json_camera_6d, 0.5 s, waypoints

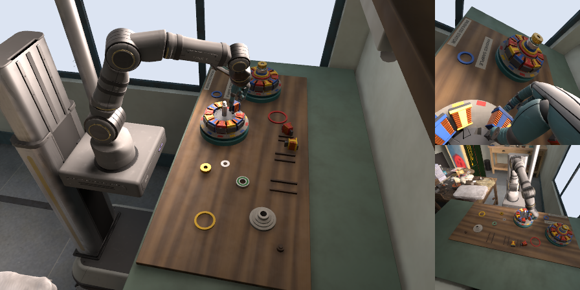R 62 -144 1110, -28 77 57, 61 -32 72, 17, tips 14 19 104, 14 59 105, 6 37 53. Base. Camera 765, 0 -72 -69
{"arm": {"position": [0.062, -0.144, 1.110], "rotation": [-0.739, -0.552, 0.386, 0.614, -0.316, 0.724], "gripper": 0.017, "thumb": [0.014, 0.019, 0.104], "index": [0.014, 0.059, 0.105], "middle": [0.006, 0.037, 0.053]}, "base": [0.000, 0.000, 0.000]}

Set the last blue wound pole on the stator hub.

{"arm": {"position": [0.062, -0.134, 1.118], "rotation": [-0.739, -0.552, 0.386, 0.614, -0.316, 0.723], "gripper": 0.002, "thumb": [0.016, 0.035, 0.100], "index": [0.015, 0.044, 0.101], "middle": [0.006, 0.037, 0.053]}, "base": [0.000, 0.000, 0.000]}
